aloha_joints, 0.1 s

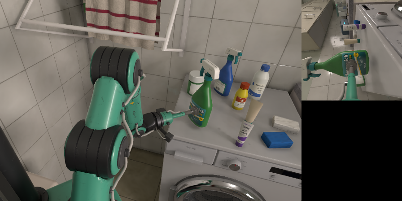R joints -49 32 7 122 54 -73 -106, 555 256 947, 100 -4 -9, -9 0 -100, 0. Torso joints 581. Camera 59 -194 1450, 43 69 -58, 86 -50 4
[-0.855, 0.561, 0.118, 2.122, 0.950, -1.270, -1.843, 0.00, 0.581]

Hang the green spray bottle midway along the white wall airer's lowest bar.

[-0.816, 0.469, 0.172, 2.269, 0.725, -1.311, -1.717, 0.00, 0.581]
